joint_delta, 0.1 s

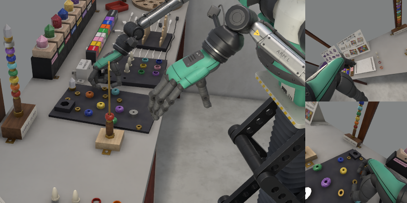R joints 41 76 -64 93 83 -24 22, 498 -365 846, 3 34 -94, 100 -6 1, 20, tips 16 22 107, 17 71 108, 6 43 74, -10 41 65, -22 39 59. L joints 88 74 -58 127 76 -89 49, 432 250 1174, 0 0 -100, -100 0 0, 96, tips 15 12 123, 21 -106 124, 4 -106 125, -13 -107 122, -28 -104 102. Torso joints 311. Base. Camera 712 1075 1751, -21 -81 -55, -97 23 4

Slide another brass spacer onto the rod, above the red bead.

R470505517435663510317501t500501500i500500500m500500501r500499500l500500500 B500500500
